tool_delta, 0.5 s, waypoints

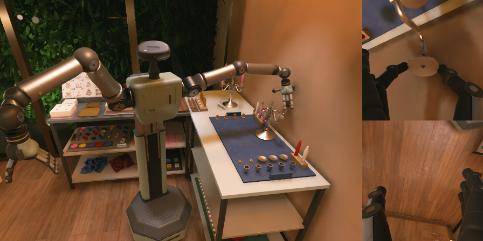R -546 553 600, 0 100 0, 89 0 45, 126, tips 0 -75 145, 23 74 147, 0 74 147, -23 74 147. L 789 640 1430, 27 95 -15, 37 4 93, 50, tips 0 35 145, 23 -91 138, 0 -32 147, -23 -91 138. Base. Camera 914, 0 48 88, 100 -1 0

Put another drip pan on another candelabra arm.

R500499500500500500500 L507500519500500500485t500497499i500500500m500505499r500500500 B500500500
